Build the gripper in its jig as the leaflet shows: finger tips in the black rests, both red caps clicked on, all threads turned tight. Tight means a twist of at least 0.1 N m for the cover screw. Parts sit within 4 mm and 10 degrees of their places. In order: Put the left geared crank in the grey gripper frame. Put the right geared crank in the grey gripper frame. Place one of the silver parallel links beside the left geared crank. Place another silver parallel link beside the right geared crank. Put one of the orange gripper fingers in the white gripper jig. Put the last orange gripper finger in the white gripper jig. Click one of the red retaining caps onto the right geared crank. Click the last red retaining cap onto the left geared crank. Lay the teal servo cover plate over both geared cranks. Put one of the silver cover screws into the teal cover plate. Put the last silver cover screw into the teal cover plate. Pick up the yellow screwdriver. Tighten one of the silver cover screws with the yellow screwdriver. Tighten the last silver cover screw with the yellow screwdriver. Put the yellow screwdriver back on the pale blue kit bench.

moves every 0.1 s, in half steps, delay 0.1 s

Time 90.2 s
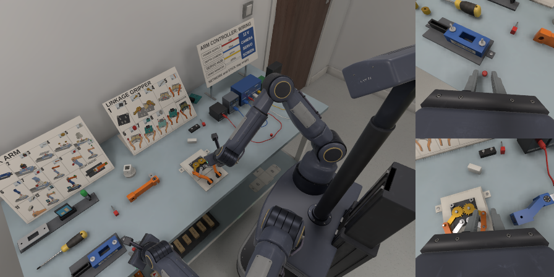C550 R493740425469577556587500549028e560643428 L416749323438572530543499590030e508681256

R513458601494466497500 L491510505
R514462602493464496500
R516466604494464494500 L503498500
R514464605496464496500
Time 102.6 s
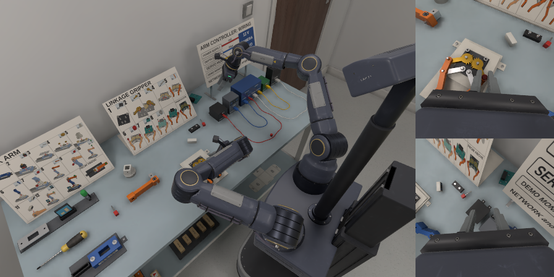C550 R506709514453588501502500600041e602659475 L490744424438572530543500590020e475681351

hold
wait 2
L501488499
L502476496500498500500
L503462480500494500500
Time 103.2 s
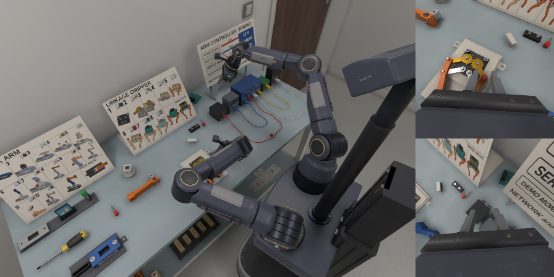C550 R506709514453588501502500600041e602659475 L490743424438572530543500590028e475681351

L508454459499490499518e502474479
L516454433499482496500e502468470
L519460410499476496500e512444464
L521466397499472496500e524420455
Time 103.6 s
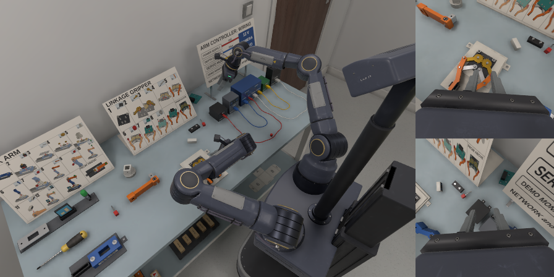C550 R506709514453588501502501600041e602659475 L492734414436574523534499594033e476675347

L523474396497472494500e530420453
L522478404497474494500e528434454
L519482416499476496500e532438456
L516486433499482496500e528452460
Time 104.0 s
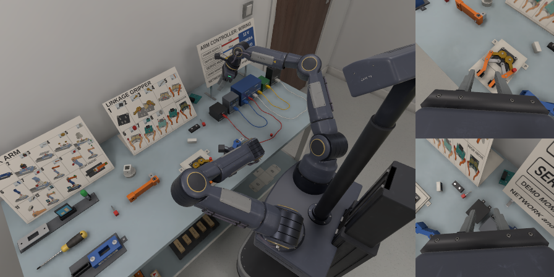C550 R506709514453588501502501600041e602659475 L497729394436576511516499599046e481660337

L513488449499490499500
L506494469499496499500
hold
hold
